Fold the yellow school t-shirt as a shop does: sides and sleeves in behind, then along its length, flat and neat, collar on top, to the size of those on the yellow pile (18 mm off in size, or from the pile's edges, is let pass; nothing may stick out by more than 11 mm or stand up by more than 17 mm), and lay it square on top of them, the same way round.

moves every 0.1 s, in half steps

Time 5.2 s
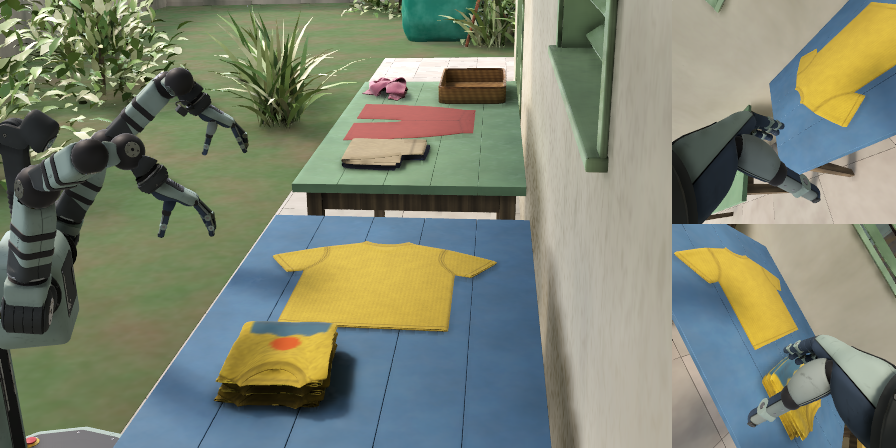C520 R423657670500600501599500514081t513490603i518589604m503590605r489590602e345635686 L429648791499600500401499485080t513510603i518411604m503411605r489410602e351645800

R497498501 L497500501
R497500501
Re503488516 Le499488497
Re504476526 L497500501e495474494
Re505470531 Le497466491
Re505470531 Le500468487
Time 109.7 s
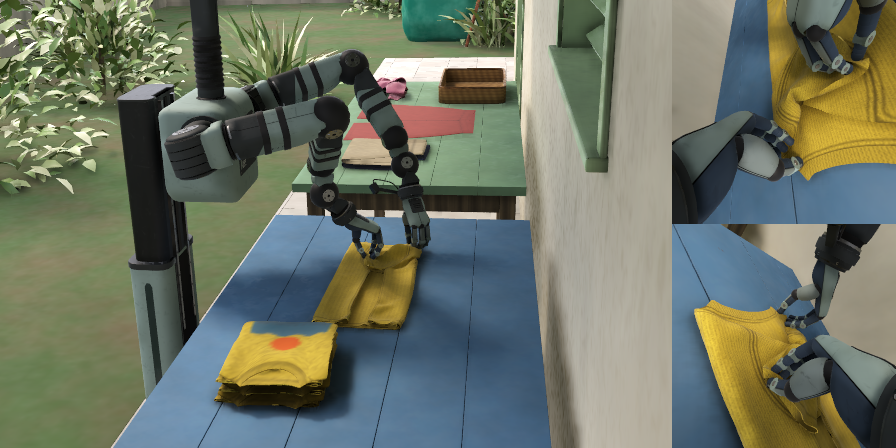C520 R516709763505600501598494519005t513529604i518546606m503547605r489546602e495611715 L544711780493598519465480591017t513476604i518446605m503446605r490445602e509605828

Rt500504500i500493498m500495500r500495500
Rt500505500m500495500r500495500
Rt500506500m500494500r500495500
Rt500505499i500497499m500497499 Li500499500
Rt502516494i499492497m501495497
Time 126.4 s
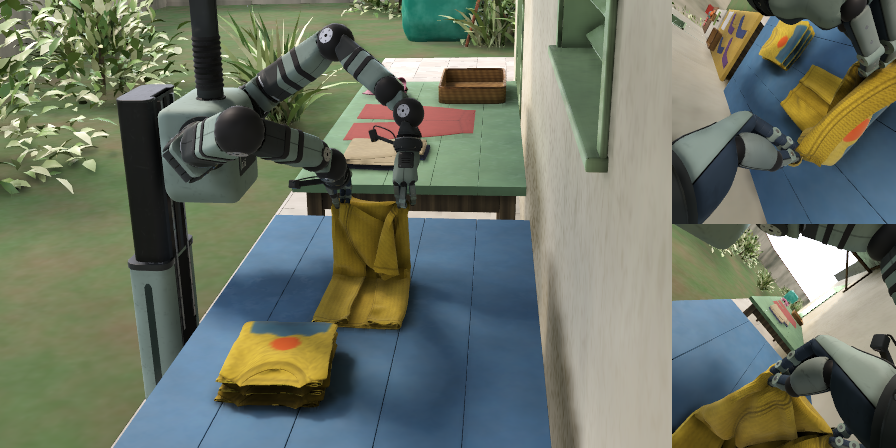C520 R498666733506594534515465593000t513532605i518542606m503540606r490538602e456599643 L535666728503598521515479597000t513468605i519457606m507457606r489462602e499583794

hold
hold
hold
R499498504 L498498506
hold
L500498506
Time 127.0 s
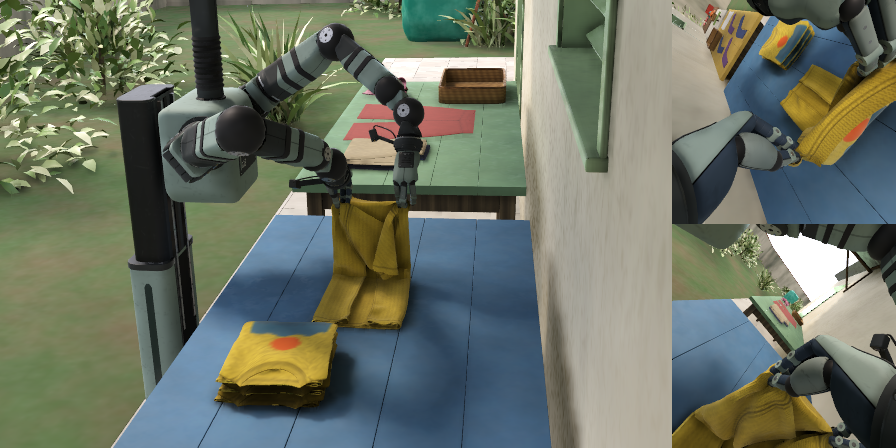C520 R499665734506594534515466593000t513532605i518542606m503540606r490538602e456599643 L535666728503598521515479597000t513468605i519457606m507457606r489462602e499583795

hold
hold
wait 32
R499498504
R498498506 L498500506 B500499500
R499498510 L499500510 B500497500
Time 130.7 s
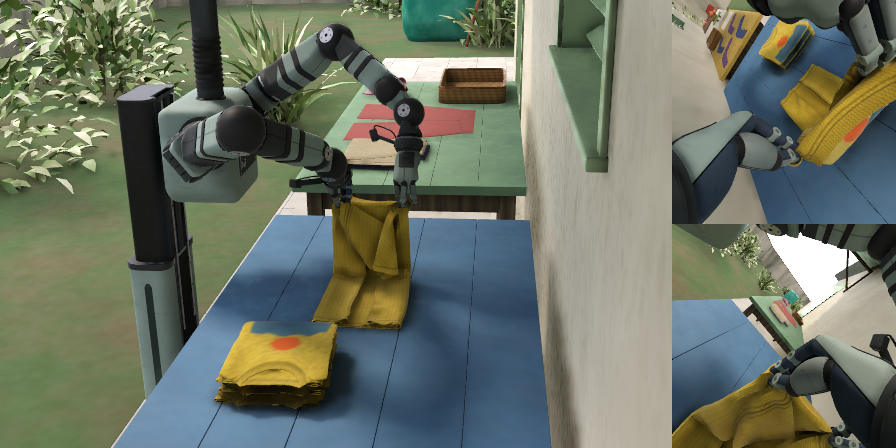C520 R499665734506594534515466593000t513532605i518542606m503540606r490538602e456599643 L535666729503598521515479597000t513468605i519457606m507457606r489462602e499583795

R499500510 L498498512 B500495500
R499500510 L498498512 B500494500
R500498513 L500498513 B500494500
R501498517 L501498517 B500493500
R502500521 L502498521 B500491500
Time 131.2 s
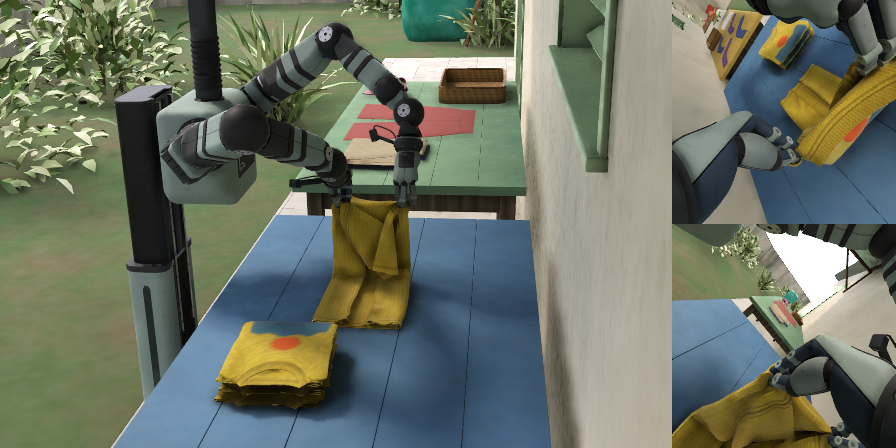C520 R499665734506594534515465593000t513532605i518542606m503540606r490538602e458598642 L535666729503598521515479597000t513468605i519457606m507457606r489462602e499583794

R501500523 L502498521 B500490500
R499498523 L502498521 B500489500
R501498523 L501500523 B500489500
R502498526 L502500528 B500488500
R504500528 L503498530 B500487500
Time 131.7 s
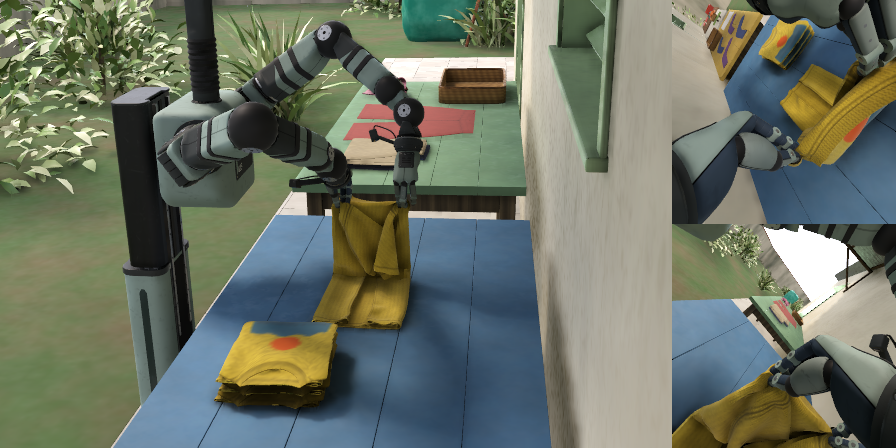C520 R499665734506594534515466593000t513532605i518542606m503540606r490538602e462597640 L535666729503598521515479597000t513468605i519457606m507457606r489462602e498581792

R503500530 L503498530 B500486500
R503498530 L503498530 B500485500
R502498532 L502498532 B500484500
R502498532 L502498532e504504526 B500484500
R502500534 L502498532e504504526 B500484500
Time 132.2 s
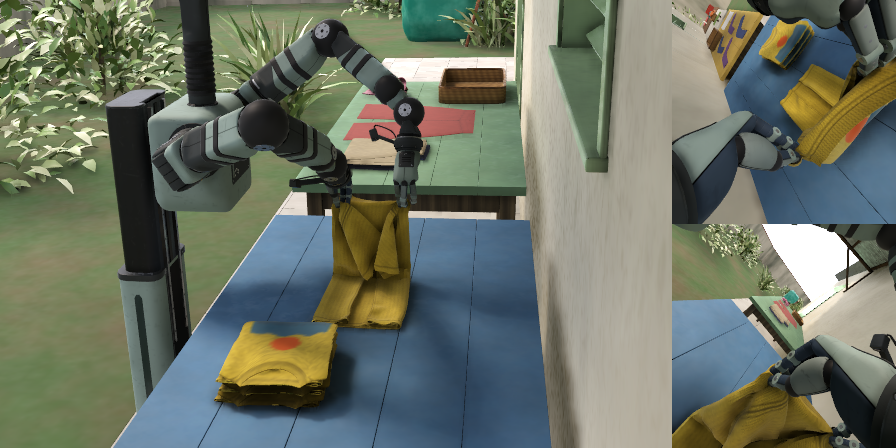C520 R499665734506594534515466593000t513532605i518542606m503540606r490538602e467596639 L535666729503598521515479597000t513468605i519457606m507457606r489462602e496580790

R504500535 L503500537e502502521 B500483500
R503498537 L505500537 B500483500
R504498535 L504498535 B500482500
R502500534 L504498535 B500482500
R503500537 L504498535 B500482500
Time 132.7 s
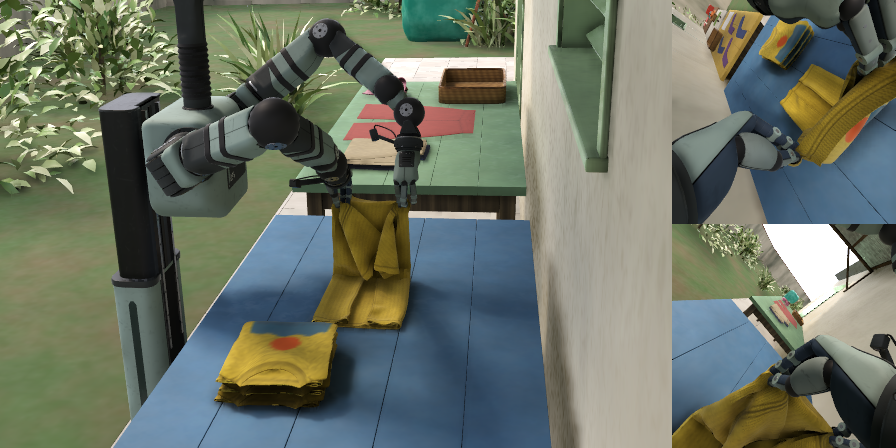C520 R499665734506594534515466593000t513532605i518542606m503540606r490538602e472595637 L535666729503598520515479597000t513468605i519457606m507457606r489462602e494580788

R503498537 L504498535 B500483500
R503498537 L503498537 B500483500
R504498535 L503498537 B500483500
R502498534 L504498535 B500483500
R502500532 L502498532 B500483500
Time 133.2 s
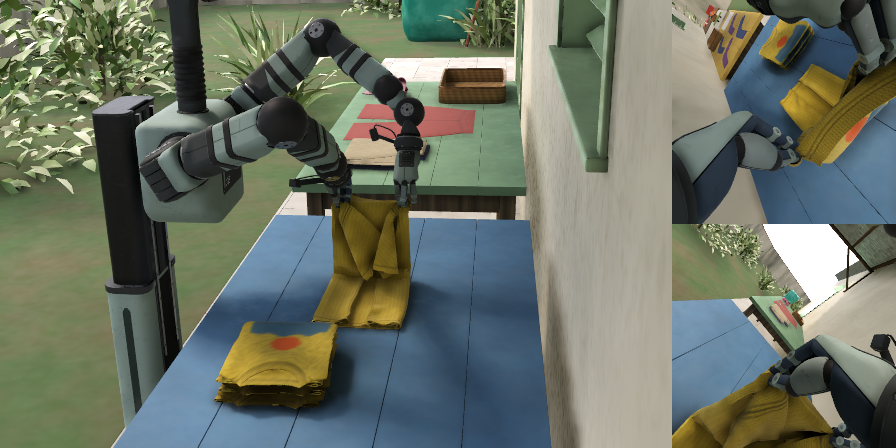C520 R499665735506594534515466593000t513532605i518542606m503540606r490538602e476595636 L535666730503598520515479597000t513468605i519457606m507457606r489462602e491579784

R503500530 L502500532 B500484500
R503498530 L503500530 B500484500
R503498530 L503498530 B500485500
R501500530 L504498528 B500486500
R502498526e512510521 L502498526 B500487500
